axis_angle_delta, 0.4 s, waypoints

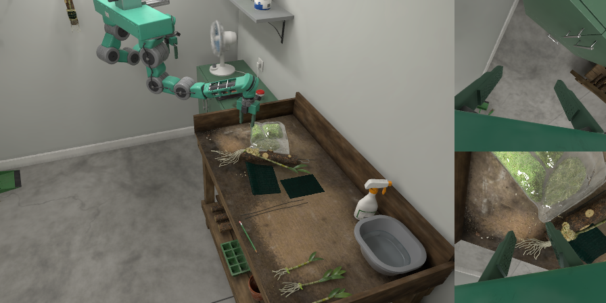R 265 -695 1006, 0 1 -100, 37 -93 -1, 58. L 399 312 1017, 0 0 -100, 0 -100 0, 104. Base. Camera -753 -1832 2047, 48 61 -63, 79 -61 0

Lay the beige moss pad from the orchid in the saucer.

right position: -4.7 -11.8 -4.6; rotation: -0.93 -0.16 -0.33 0.5
left position: 0.0 0.0 0.0; rotation: 0.78 0.59 0.18 0.1
